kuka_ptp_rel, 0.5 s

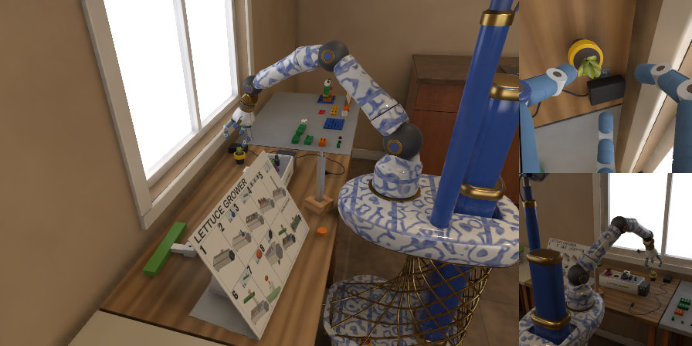R joints 28 44 16 77 -18 39 24, 675 -203 123, 34 -12 -93, 80 -49 36, 66, tips 0 -41 147, 35 20 146, -35 21 147. Torso joints 509. Base. Camera 166 1048 757, 27 -81 -52, -95 -30 -4

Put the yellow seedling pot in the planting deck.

PTP_REL {A1 -0.05, A2 0.38, A3 -0.05, A4 -0.17, A5 -0.23, A6 -0.24, A7 -0.42}
GRIP(65.8)
